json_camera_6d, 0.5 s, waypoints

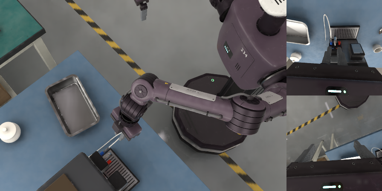R -23 -344 1150, -1 35 94, 38 87 -32, 110. L -84 141 1086, -27 53 80, 59 75 -29, 15. Base. Camera 1320, 1 -35 -94
{"right": {"position": [-0.023, -0.344, 1.150], "rotation": [0.924, -0.356, 0.142, 0.383, 0.866, -0.322], "gripper": 0.110}, "left": {"position": [-0.084, 0.141, 1.086], "rotation": [0.759, -0.396, 0.518, 0.592, 0.750, -0.295], "gripper": 0.015}, "base": [0.000, 0.000, 0.000]}

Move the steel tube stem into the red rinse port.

{"right": {"position": [-0.023, -0.344, 1.149], "rotation": [0.924, -0.356, 0.141, 0.383, 0.866, -0.322], "gripper": 0.110}, "left": {"position": [-0.119, 0.156, 1.120], "rotation": [0.629, -0.372, 0.683, 0.680, 0.689, -0.250], "gripper": 0.010}, "base": [0.000, 0.000, 0.000]}
